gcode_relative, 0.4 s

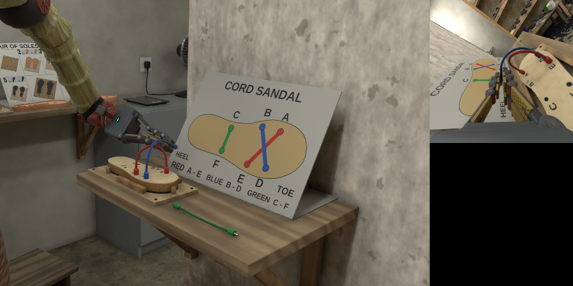R 661 139 102, 17 -97 -17, -58 4 -82, 4. Camera -31 -711 407, 69 67 -26, 71 -71 4

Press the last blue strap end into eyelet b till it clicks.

G91 G1 X-14.9 Y2.3 Z-12.3 A5.0 B29.2 C3.4 S0.3
